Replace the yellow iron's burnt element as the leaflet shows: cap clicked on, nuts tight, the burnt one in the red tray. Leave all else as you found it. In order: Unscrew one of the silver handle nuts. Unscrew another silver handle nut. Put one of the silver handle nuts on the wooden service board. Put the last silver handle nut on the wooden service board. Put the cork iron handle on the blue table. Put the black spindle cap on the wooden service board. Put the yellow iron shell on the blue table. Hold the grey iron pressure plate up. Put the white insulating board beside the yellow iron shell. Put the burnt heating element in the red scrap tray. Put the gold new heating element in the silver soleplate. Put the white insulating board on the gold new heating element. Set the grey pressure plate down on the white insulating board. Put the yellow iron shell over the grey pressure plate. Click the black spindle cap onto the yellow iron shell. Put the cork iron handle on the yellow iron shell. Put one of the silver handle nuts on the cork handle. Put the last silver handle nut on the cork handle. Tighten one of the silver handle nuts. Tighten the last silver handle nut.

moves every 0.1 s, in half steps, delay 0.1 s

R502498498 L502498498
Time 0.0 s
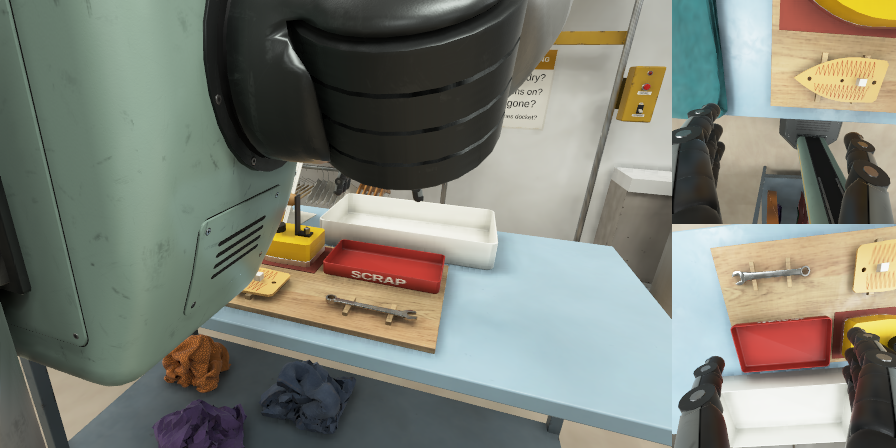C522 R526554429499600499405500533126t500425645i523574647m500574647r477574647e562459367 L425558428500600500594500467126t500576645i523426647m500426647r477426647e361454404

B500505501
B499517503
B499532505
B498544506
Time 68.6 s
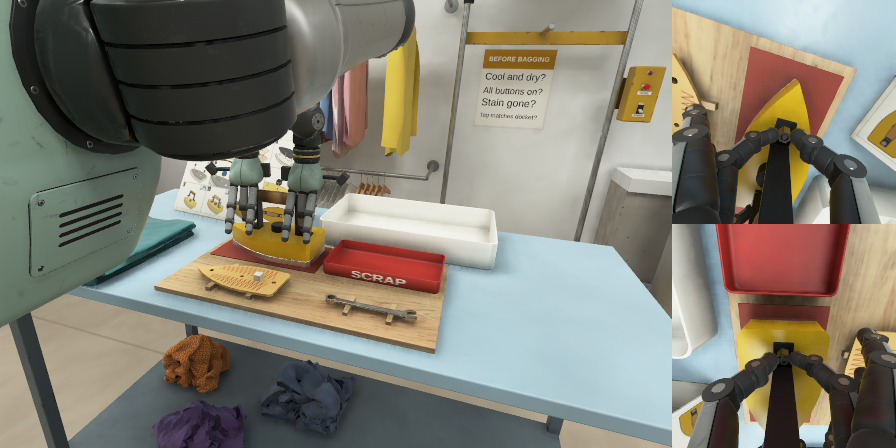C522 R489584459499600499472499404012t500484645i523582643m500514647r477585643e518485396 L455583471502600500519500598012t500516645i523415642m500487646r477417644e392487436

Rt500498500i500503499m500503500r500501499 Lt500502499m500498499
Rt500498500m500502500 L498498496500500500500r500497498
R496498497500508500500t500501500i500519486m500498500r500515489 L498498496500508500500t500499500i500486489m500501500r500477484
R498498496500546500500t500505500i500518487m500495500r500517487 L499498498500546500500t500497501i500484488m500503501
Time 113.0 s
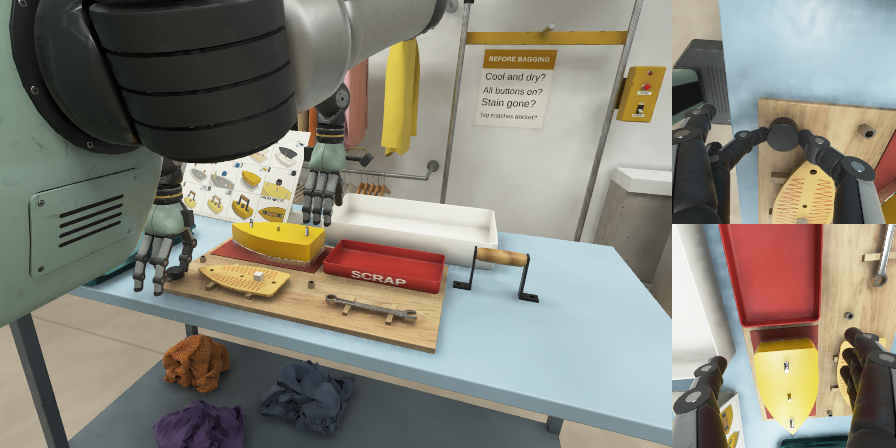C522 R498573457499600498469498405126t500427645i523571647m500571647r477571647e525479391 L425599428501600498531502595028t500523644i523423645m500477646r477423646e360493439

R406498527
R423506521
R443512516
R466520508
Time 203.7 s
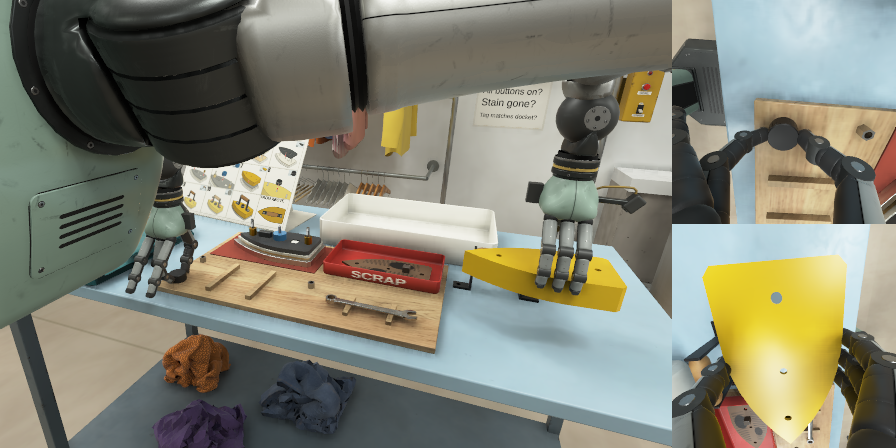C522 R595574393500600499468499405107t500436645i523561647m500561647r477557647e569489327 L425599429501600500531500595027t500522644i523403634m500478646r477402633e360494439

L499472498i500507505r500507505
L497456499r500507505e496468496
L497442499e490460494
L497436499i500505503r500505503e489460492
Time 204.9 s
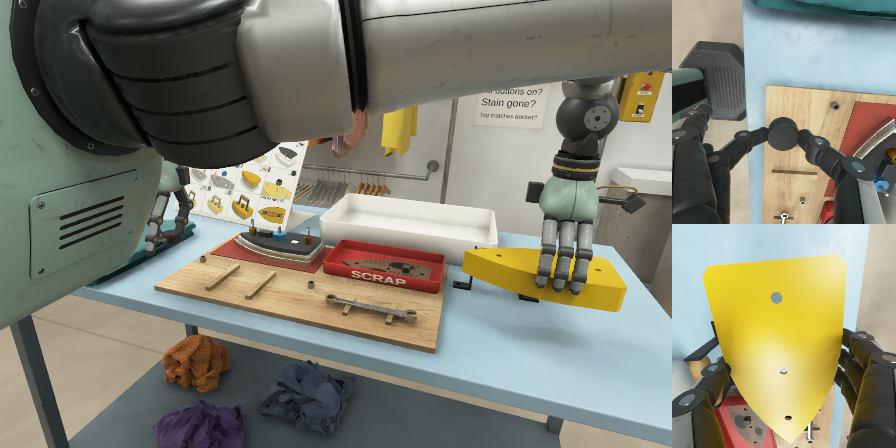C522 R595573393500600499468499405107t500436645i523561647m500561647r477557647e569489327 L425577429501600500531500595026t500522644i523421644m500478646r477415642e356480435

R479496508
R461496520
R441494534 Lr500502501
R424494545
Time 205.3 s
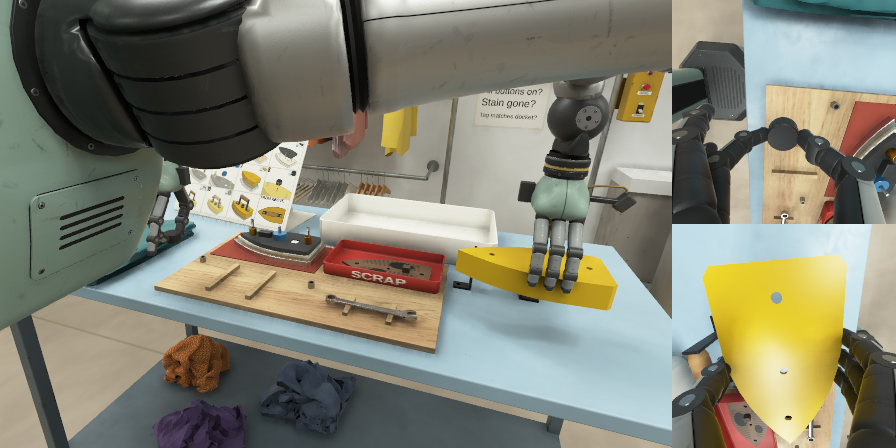C522 R591574395500600499468499405107t500436645i523561647m500561647r477557647e569489328 L425577429501600500531500595026t500522644i523422645m500478646r477419644e356480435

R414496551
R408496553e488480551
R406496554e482470558
R408494553e480474562
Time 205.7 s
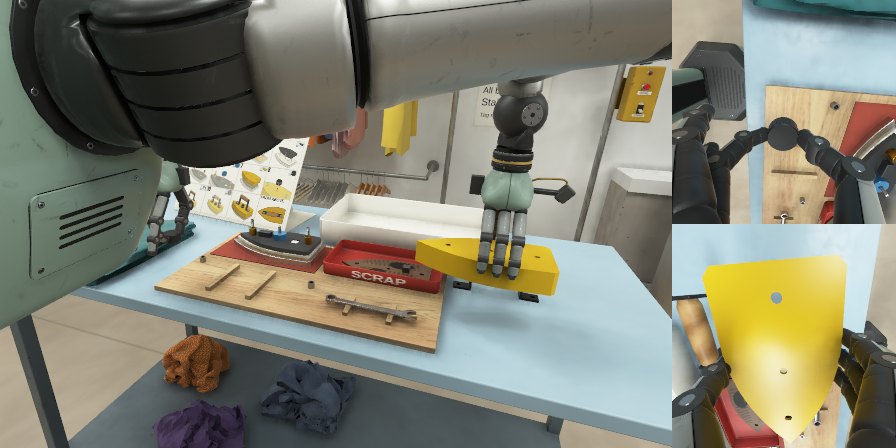C522 R573574406500600499468499405107t500436645i523561647m500561647r477557647e567486336 L425577429501600500531500595026t500522644i523422645m500478646r477420645e356480435

R408496553e478482563
R406496554e475488566
R408496553e472490568
R406494554501498502500e468492570
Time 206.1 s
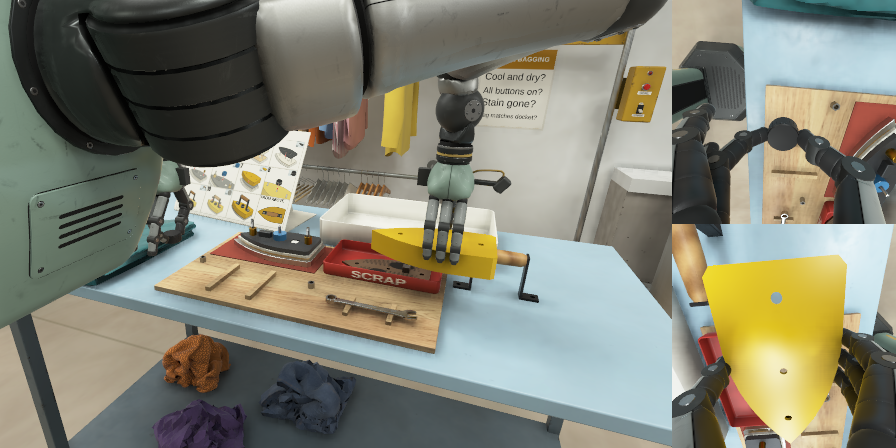C522 R554574417500600498468499405107t500436645i523561647m500561647r477557647e563482348 L425577429501600500531500595026t500522644i523422645m500478646r477420645e356480435

R406496554e461490574
R406496554e452478574
R408496553e448482574
R410494552e447494572
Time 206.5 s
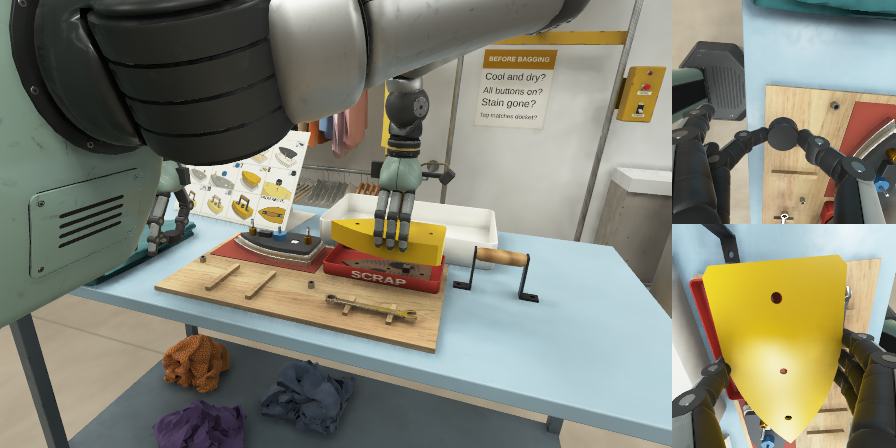C522 R533574429500600498469498405107t500436645i523561647m500561647r477557647e554479363 L425577429501600500531500595026t500522644i523422645m500478646r477420645e356480435

R408496553e442498572
R408496553
R408494553
R410496552
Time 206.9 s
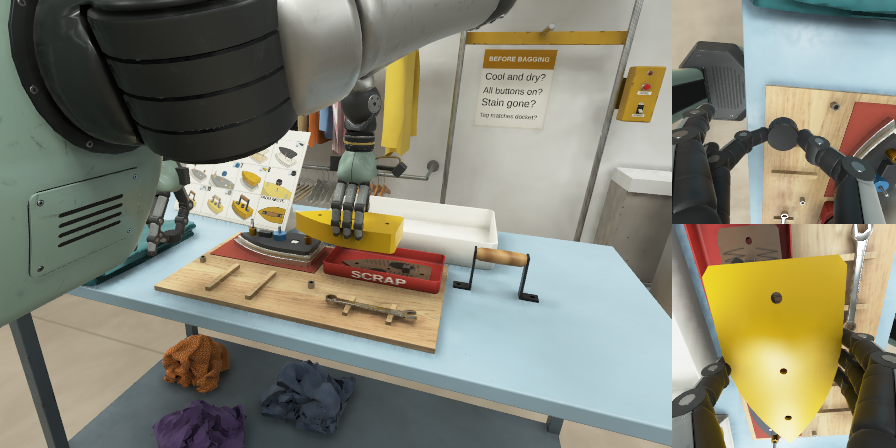C522 R513574441500600498469498405107t500436645i523561647m500561647r477557647e542477378 L425577429501600500531500595026t500522644i523422645m500478646r477420645e356479435

R408496553
R410498552
R410496552
R412496551
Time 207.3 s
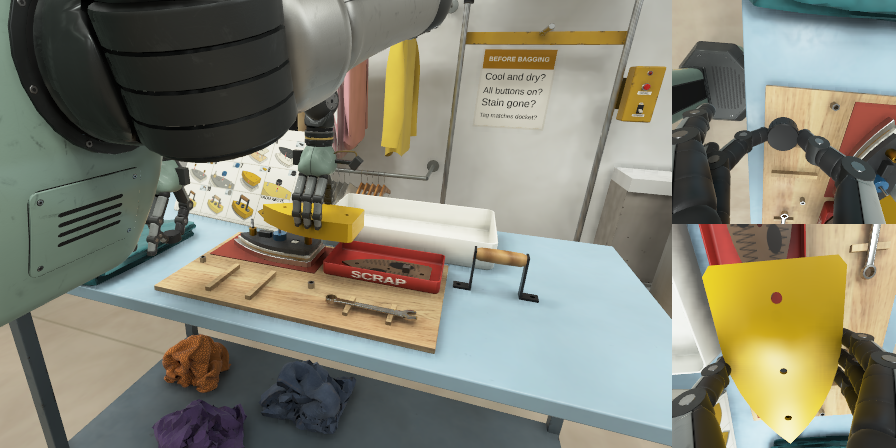C522 R494574453500600498469498405107t500436645i523561647m500561647r477557647e526479391 L425577429501600500531500595026t500522644i523422645m500478646r477420645e356479435

R416498547
R427506542
R458528523
R486544507e475526513
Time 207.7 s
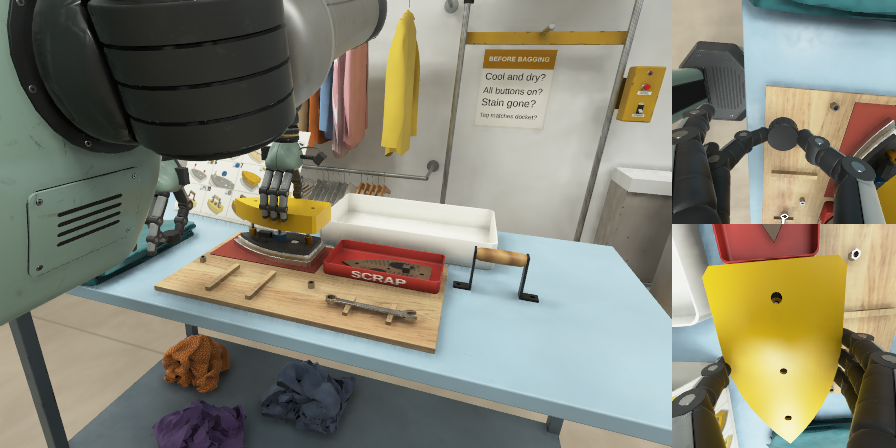C522 R476575463499600498469498405107t500436645i523561647m500561647r477557647e507482400 L425577429501600500531500595026t500522644i523422645m500478646r477420645e356479435

R504544498
R504530496
R502512495
hold
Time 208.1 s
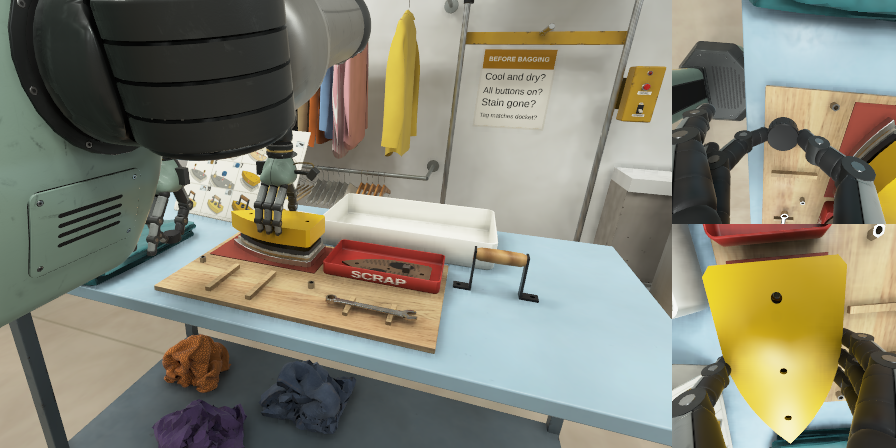C522 R474584464499600498469498405107t500436645i523561647m500561647r477557647e504487401 L425577429501600500531500595026t500522644i523422645m500478646r477420645e356480435

hold
hold
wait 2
R503496496
R504498498
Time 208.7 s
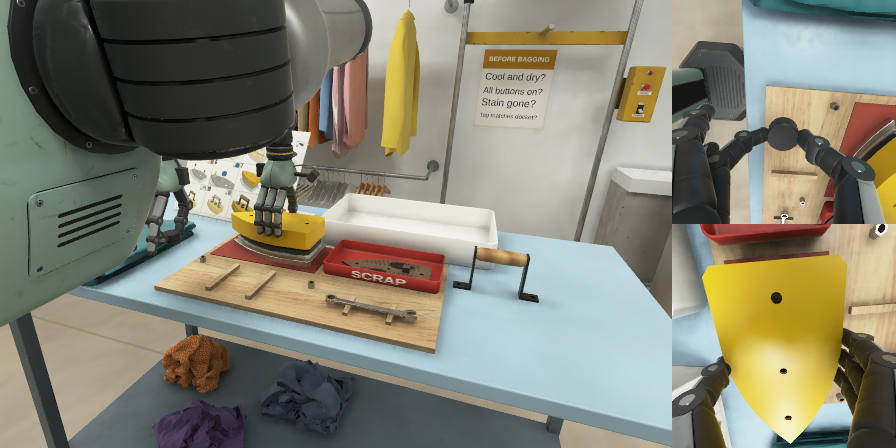C522 R474584464499600498469498405107t500436645i523561647m500561647r477557647e505487401 L425577429501600500531500595026t500522644i523422645m500478646r477420645e356480435

R503498496
hold
hold
hold
R501500497
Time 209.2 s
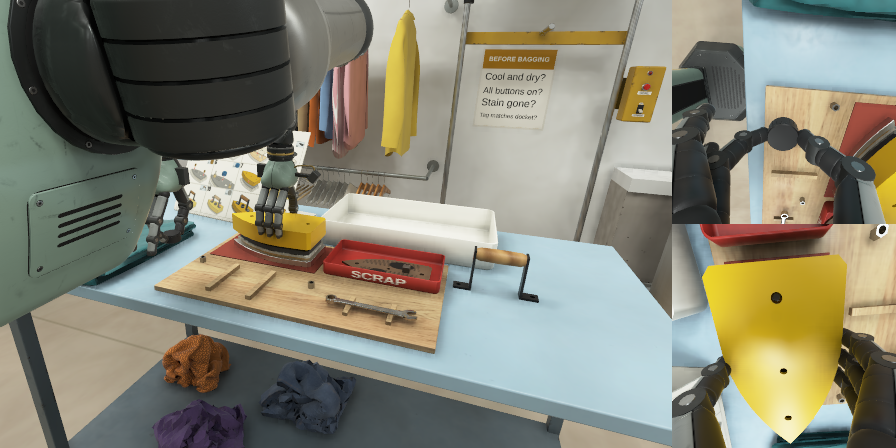C522 R474584464499600498469498405107t500436645i523561647m500561647r477557647e505488401 L425577429501600500531500595026t500522644i523422645m500478646r477420645e356480435

R502504499
R501508497
R501510497
R501514497
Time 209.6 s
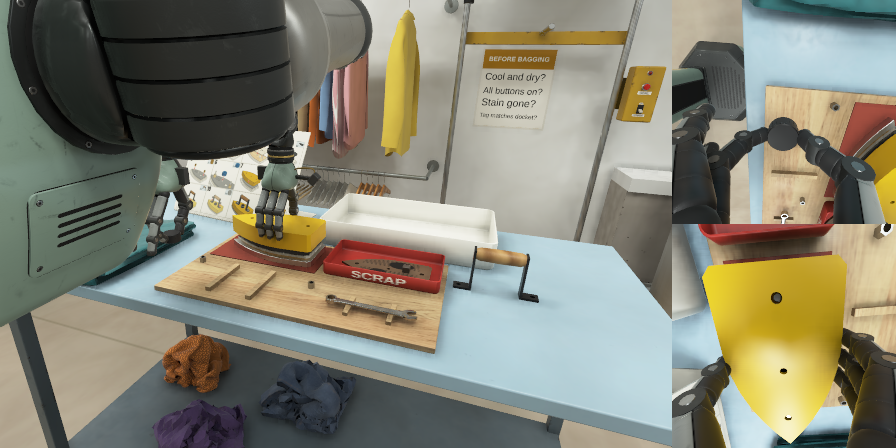C522 R474586464499600498469498405107t500436645i523561647m500561647r477557647e505488401 L425577429501600500531500595026t500522644i523422645m500478646r477420645e356480435

R501518497
R500520496
R501518497
R501510497
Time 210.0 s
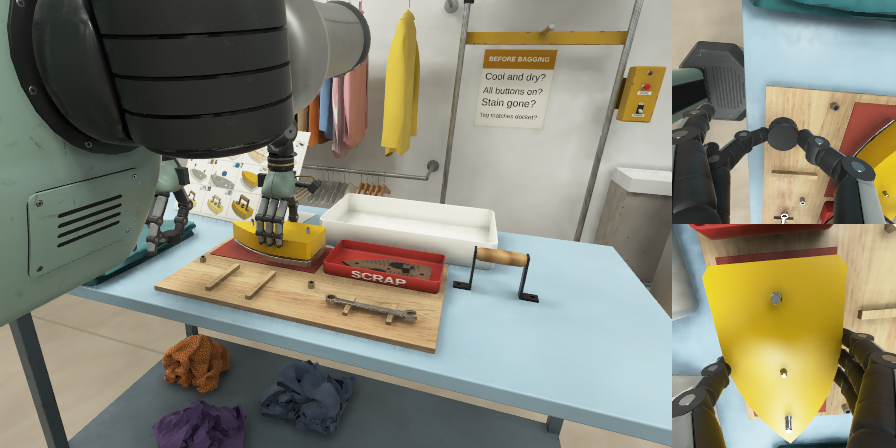C522 R474591464499600498469498405107t500436645i523561647m500561647r477557647e504491402 L425577429501600500531500595026t500522644i523422645m500478646r477420645e356480435

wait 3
Rt500519502i500488502m500490501r500489501
R501500497t500500501i500500501m500500501r500500501
Rt500499500i500501500m500501500r500501500
hold
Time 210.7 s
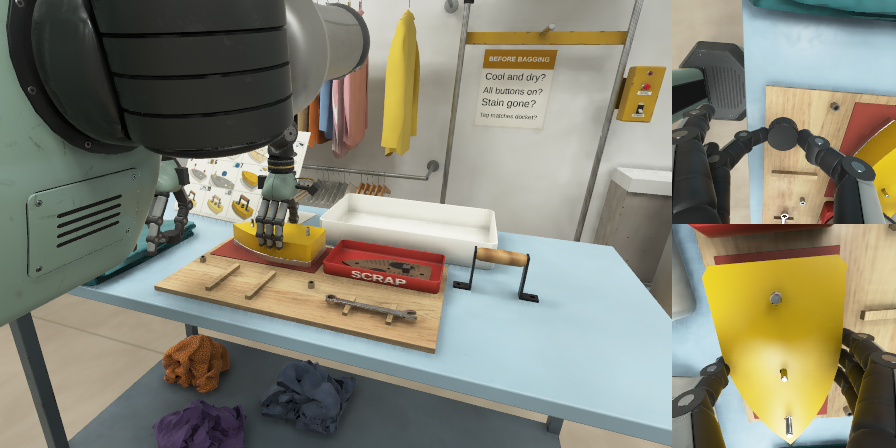C522 R474591464499600498469498405110t500434645i523563647m500562647r477559647e504492402 L425577429501600500531500595026t500522644i523422645m500478646r477420645e356480435

Rt500501500i500501500m500501500r500501500
R501496497t500499500
R501484497t500496500i500505500m500505500r500505500
R501470497t500492500i500507500m500508500r500510500 L504498500
R501454497i500507500m500508500r500510500 L519498511
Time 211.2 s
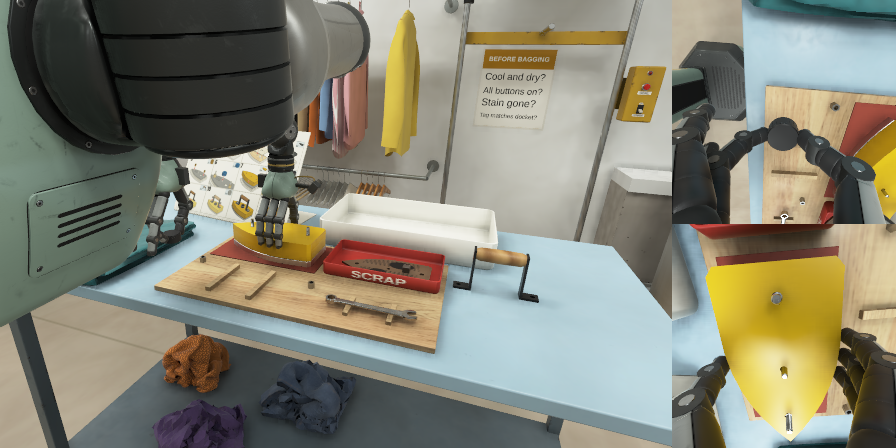C522 R474590464499600498469498405116t500432645i523566647m500566647r477562647e504491402 L425577429501600500531500595026t500522644i523422645m500478646r477420645e356480435

R508444494t500496500i500503500 L537498524
R535446485t500499500m500500499 L558500540501502497500
R569458476t500501500m500499500 L574500552
R594474468 L583500559
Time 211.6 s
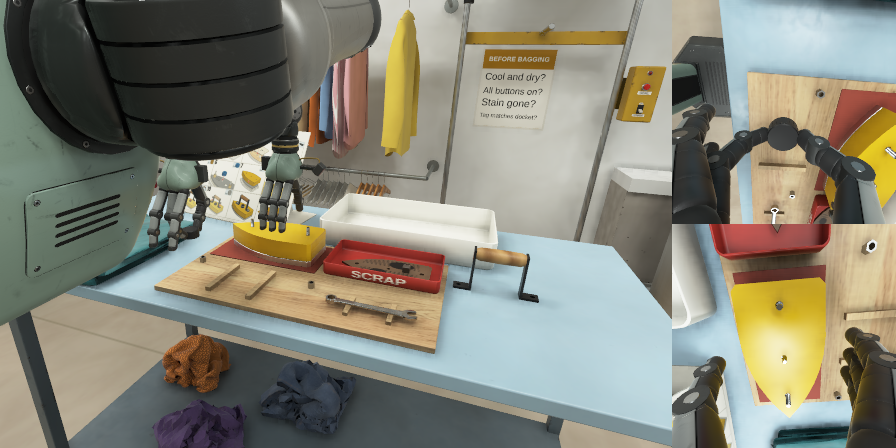C522 R479579463500600499469499405126t500426645i523571647m500571647r477571647e508485400 L434577436503600500531500595026t500522644i523422645m500478646r477420645e362480437

R604488463 L591498564502498499500e591502499
R606494462 L590498562e591504494
R607494464 L589498565e597508489
R597494466 L582500559503500496500
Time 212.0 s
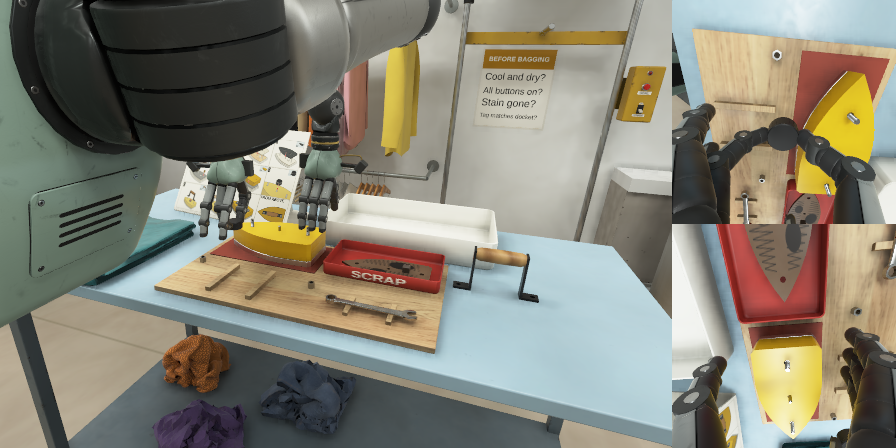C522 R502577456499600499469499405126t500427645i523571647m500571647r477571647e525481392 L453577451503600499530500595026t500522644i523422645m500478646r477420645e380481437

R591494467 L579498559
R578496472 L566498550
R564496476 L554500540
R545496482e514492484 L536504527
